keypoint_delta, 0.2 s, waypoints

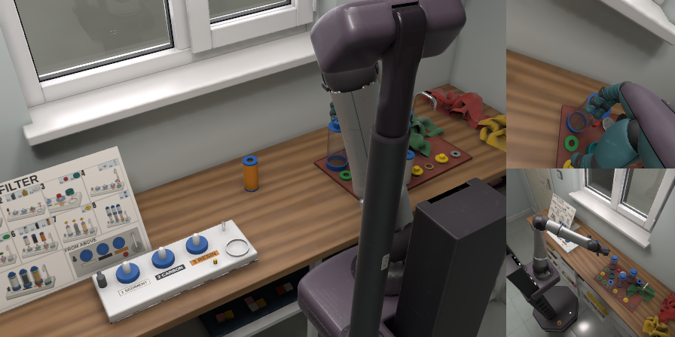R 207 827 1269, -10 99 -2, -18 1 98, 56, tips 15 11 124, 24 82 125, 6 82 125, -10 40 66, -21 39 60. Base. Camera 1868, -2 61 79, 100 4 0

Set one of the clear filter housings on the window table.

R555495534514500499499499505t500500500i500500500m500500500r500500499l501500500 B500500500
